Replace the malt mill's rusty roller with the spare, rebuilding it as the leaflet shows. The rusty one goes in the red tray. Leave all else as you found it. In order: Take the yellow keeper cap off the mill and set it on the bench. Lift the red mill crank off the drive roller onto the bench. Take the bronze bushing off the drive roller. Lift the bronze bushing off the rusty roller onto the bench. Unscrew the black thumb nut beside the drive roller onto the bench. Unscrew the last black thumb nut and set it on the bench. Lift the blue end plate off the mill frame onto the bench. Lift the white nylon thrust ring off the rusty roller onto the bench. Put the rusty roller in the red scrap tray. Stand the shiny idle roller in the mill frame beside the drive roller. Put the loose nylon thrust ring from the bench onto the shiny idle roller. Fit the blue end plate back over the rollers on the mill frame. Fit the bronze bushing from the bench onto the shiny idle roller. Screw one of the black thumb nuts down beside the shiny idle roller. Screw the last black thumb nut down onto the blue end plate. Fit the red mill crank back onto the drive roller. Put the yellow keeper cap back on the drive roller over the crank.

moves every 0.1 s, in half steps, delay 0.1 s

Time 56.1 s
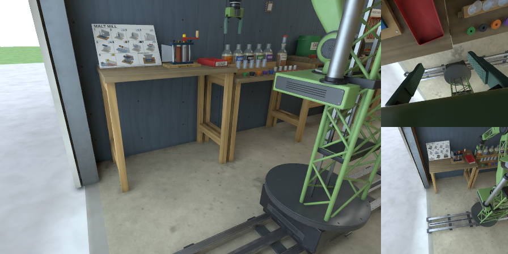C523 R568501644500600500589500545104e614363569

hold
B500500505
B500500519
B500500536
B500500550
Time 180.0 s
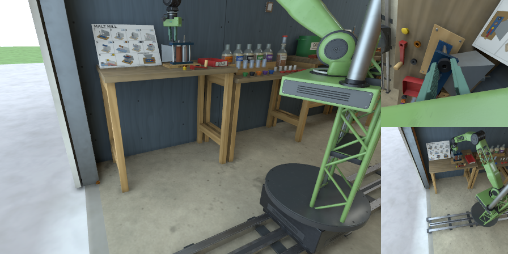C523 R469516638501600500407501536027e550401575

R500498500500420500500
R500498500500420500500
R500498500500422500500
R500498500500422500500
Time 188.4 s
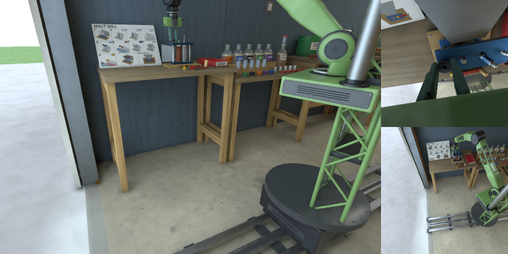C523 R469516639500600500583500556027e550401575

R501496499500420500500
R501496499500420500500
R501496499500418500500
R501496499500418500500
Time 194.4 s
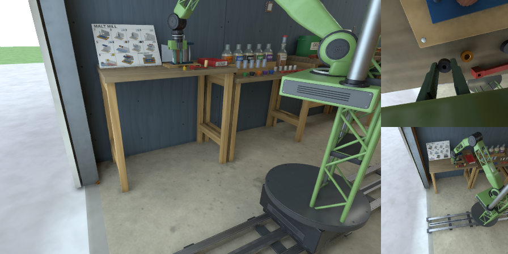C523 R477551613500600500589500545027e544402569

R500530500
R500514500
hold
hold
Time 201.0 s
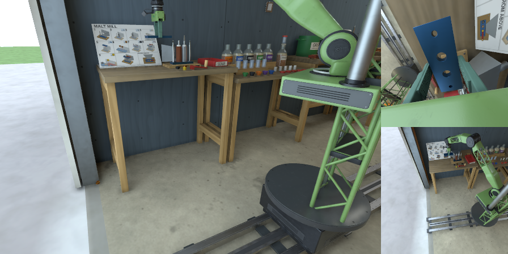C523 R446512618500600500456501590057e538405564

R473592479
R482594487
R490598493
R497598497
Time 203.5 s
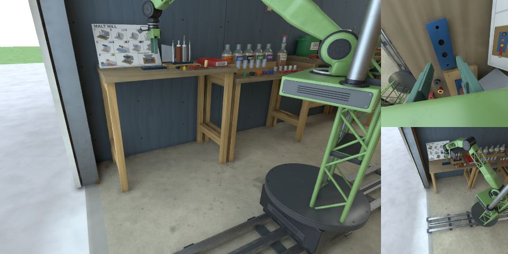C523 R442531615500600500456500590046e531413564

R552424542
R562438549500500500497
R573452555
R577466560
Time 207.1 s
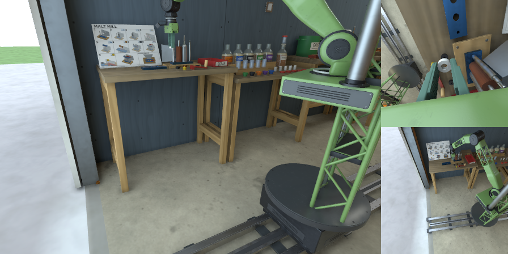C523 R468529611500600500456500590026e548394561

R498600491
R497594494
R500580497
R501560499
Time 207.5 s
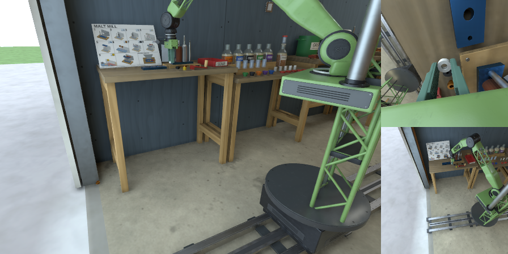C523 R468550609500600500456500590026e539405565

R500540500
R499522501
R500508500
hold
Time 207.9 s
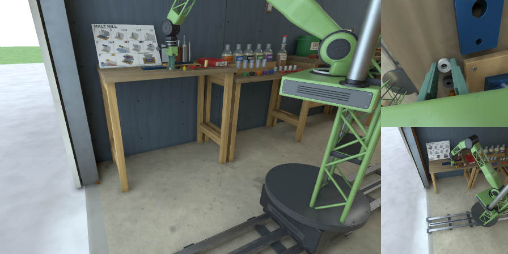C523 R468558609500600500456500590026e536410567

hold
R500500500500500500511
hold
hold
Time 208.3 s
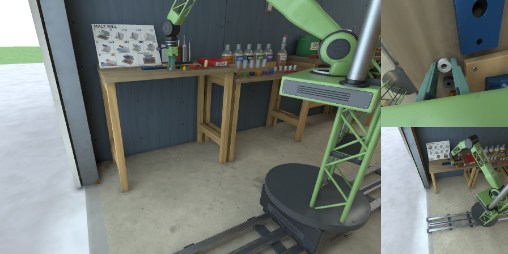C523 R468558609500600500456500590033e535410567

hold
R500498500
R500482500
R500458500
R501430501500500500497
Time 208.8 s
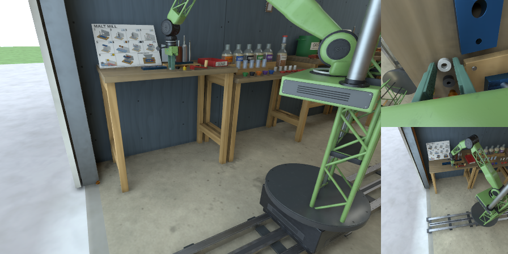C523 R468556609500600500456500590037e536409567

R501412504500500500496
R502404509
R505402514500500500497
R507404526
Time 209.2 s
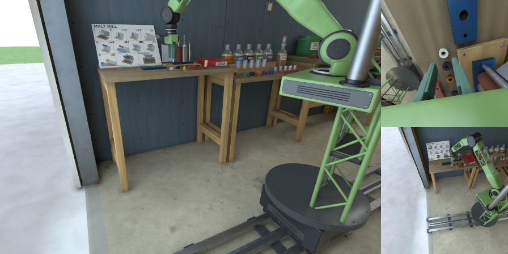C523 R468538610500600500456500590033e543400563

R511406536
R515416552
R519428564
R524446579
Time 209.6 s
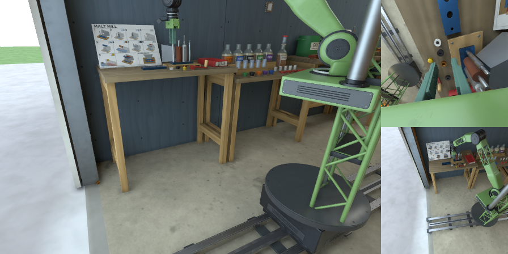C523 R471517618500600500456500590030e552392563

R526462587500500500497
R525490589
R524516582
R516540553
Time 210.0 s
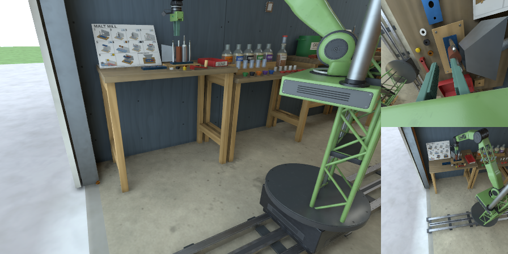C523 R476509636500600500456500590027e557393572

R506558521
R500554503
R500536500
R500518497
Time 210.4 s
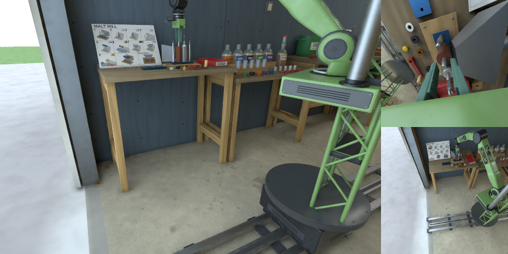C523 R478520643500600500456500590027e555399578

hold
R500500500
hold
R500500500500500500473
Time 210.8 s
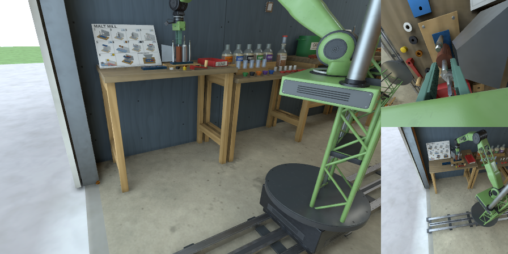C523 R478522643500600500456500590027e554399579

hold
hold
hold
hold
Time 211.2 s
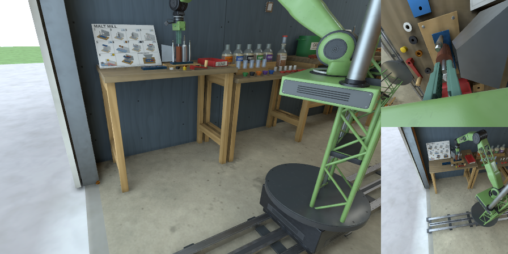C523 R478522643500600500456500590012e554399579

hold
hold
R500488500
R501472499
R508458479
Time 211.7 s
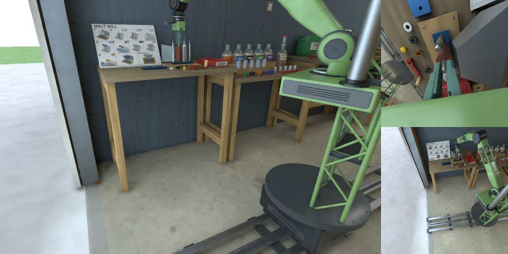C523 R478522643500600500456500590011e555399579

R517452454
R524452440499504499500
R529452440500508497500
R532456467499518496500
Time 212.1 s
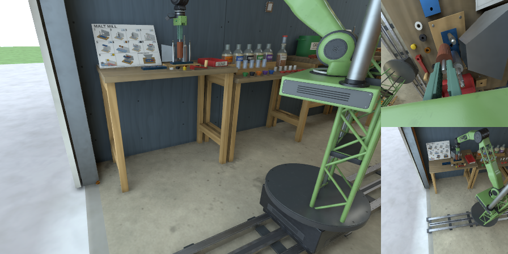C523 R481513635500600500457500590011e559391572

R535458497497528494500
R544474522498534491500
R557488526498536491500
R563494529498536491500
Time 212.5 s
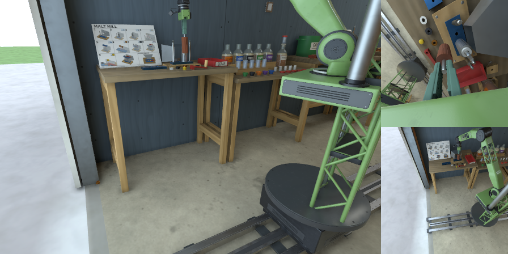C523 R490506632505600498475503597011e564386569

R563494529498534491500
R561492528498534491500
R561492528498536491500
R564494528498536491500
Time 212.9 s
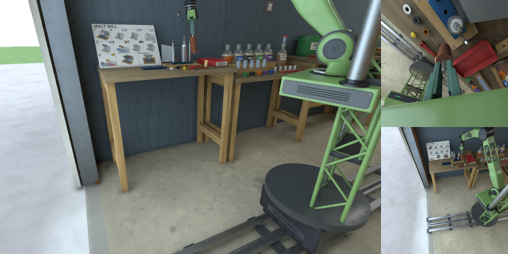C523 R504506638511599494502506600011e570385574

R563494527498534491500
R561492528498534491500
R561492528496534490500
R561494528496534490500
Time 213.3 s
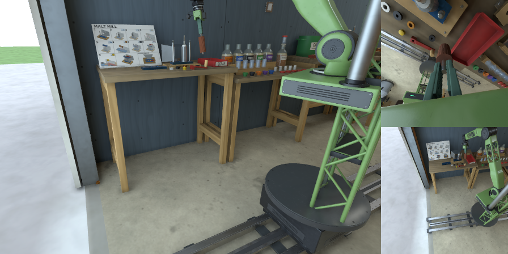C523 R518506644515598488529507595011e576384579

R561494528498536491500
R560494526498536491500
R563492527496534490500
R560496526498534489500
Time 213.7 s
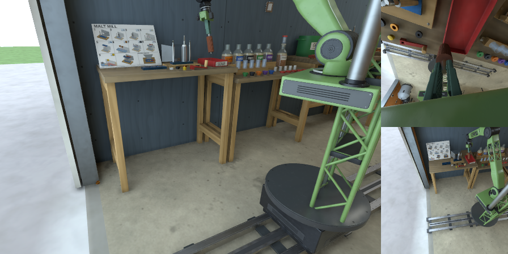C523 R531506650517597482555506584011e582384585

R556498525499534490500
R542510519498534491500
R529526511495532491500
R513530505496526493500
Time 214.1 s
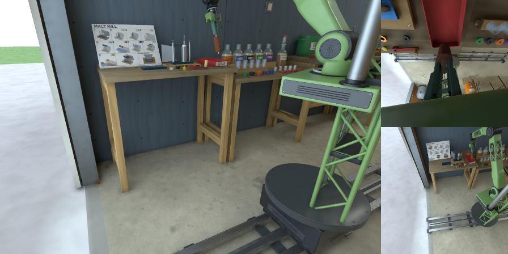C523 R543508656518595476575503566011e587386590

R503524500497518494500
R500512497499510496500
R500506500497506497500
hold
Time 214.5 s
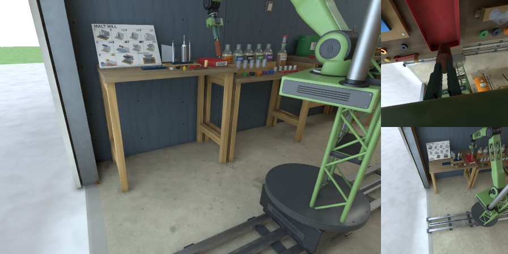C523 R545514656518594472584500554011e587389594

hold
hold
hold
hold
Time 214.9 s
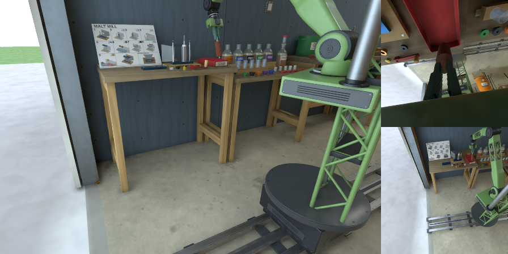C523 R545515656518594471585500553011e587390595

R501512501
R501530504
R500538506
R500536503499500499500
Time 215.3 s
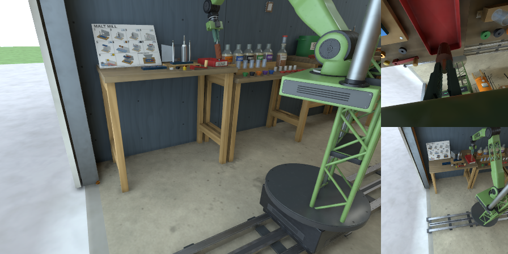C523 R545520657518594471585500553011e586392597

R500526500
R500518500
R501506499
R500500500499500499507
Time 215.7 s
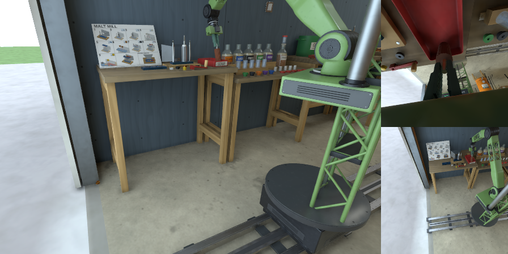C523 R545527657518594471585500553011e584395600

R500498500
R497500503
R489504518
R479510533
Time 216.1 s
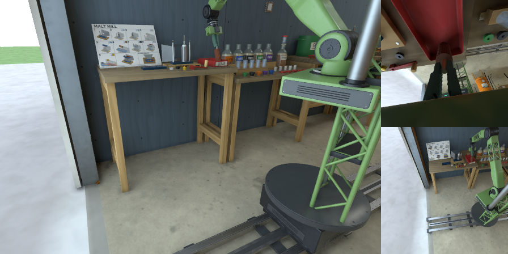C523 R545527658519594470585500553012e583396600

R474518540
R473526541
R474530543
R476534541
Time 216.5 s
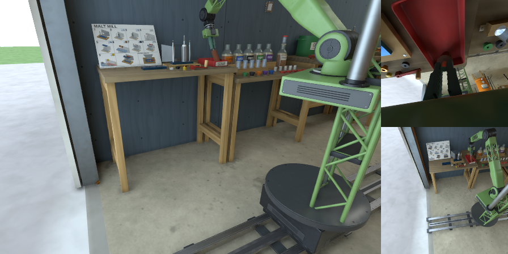C523 R539532667519593470585500553012e580404606

R479538536
R480542535
R485544528
R488542522
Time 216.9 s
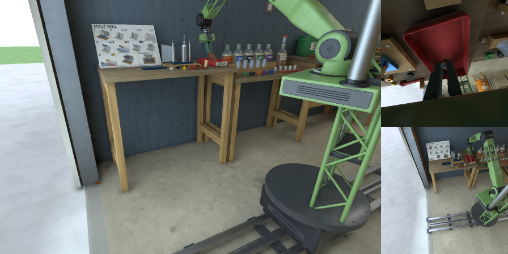C523 R534540675518593469585501553012e576415613

R491536517
R492532512
R495528510
R495528507
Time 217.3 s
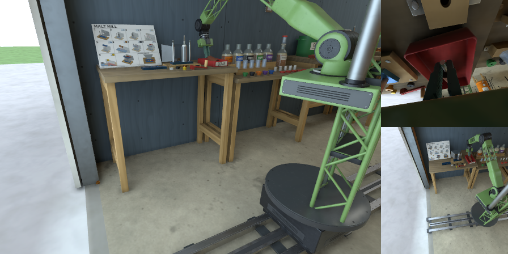C523 R532548678519593470585500553012e573422617

R497528506
R498526504
R500512503
hold
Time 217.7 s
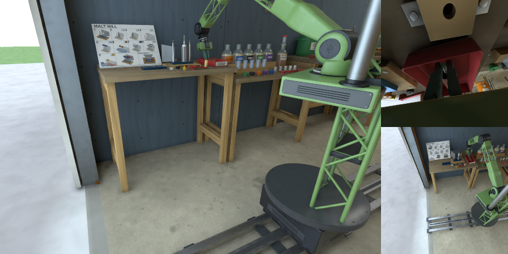C523 R531553679519593470585500553012e571427620

hold
R499500501
R500502500501500501512
R500500500
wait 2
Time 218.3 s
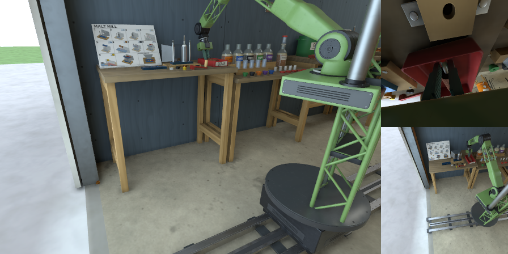C523 R531553680518594470585500553021e571427620

R500496500
R500482500
R500468500
R500460500
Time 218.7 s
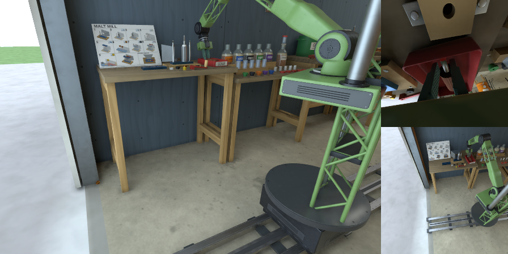C523 R531552680518594470585500553024e572426619

R500464500501504499500
R500478500506532489500
R500492500512560481500
R500500500515572478500
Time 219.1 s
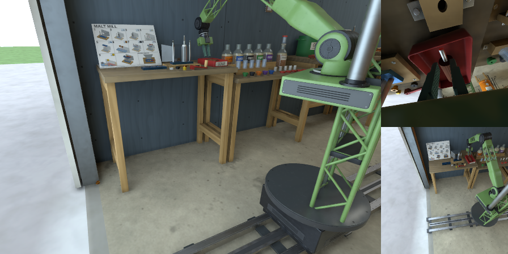C523 R531544680518594471590496544024e573422617

R500498500515574478500
R500500500514576476500
R500502500514576476500
R500500500515574478500
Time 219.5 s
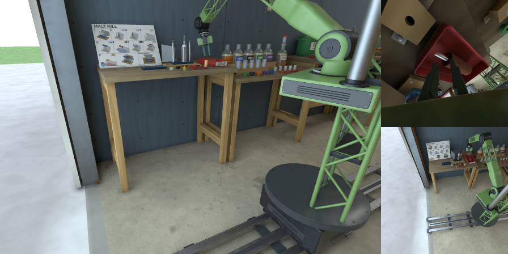C523 R531544680518594471597477488024e573422617

R500500500515574478500
R500500500514574476500
R500500500514574476500
R500500500515574478500
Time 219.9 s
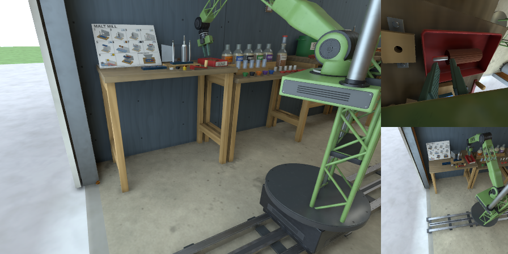C523 R531544680518594471569466435024e573422617

R500500500515574478500
R500498500515576478500
R497488500512560483505
R496468501509532495500
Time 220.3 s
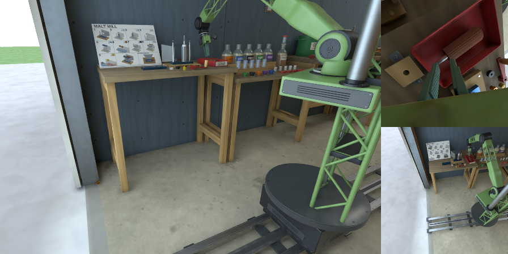C523 R531544680518594471515468406024e573421617

R490446504508518503511
R483426505508518506500
R467418509510520507508
R447422513514522509500
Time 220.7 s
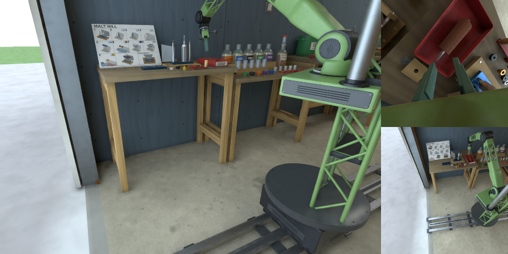C523 R529533680513596474496475403037e576414613

R431434517514522509504
R417450519512522510500
R410472523511522509500
R404484523512520508500
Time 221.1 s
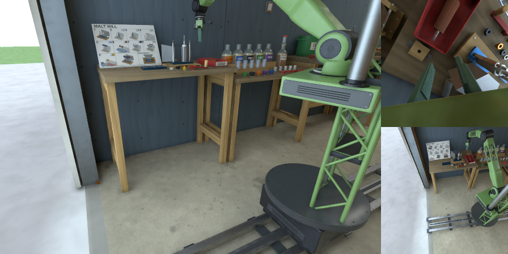C523 R514518684502598483480483403048e574410608

R401494523512520508500
R401500523510518507500
R403506524510518507500
R404516526511520509500
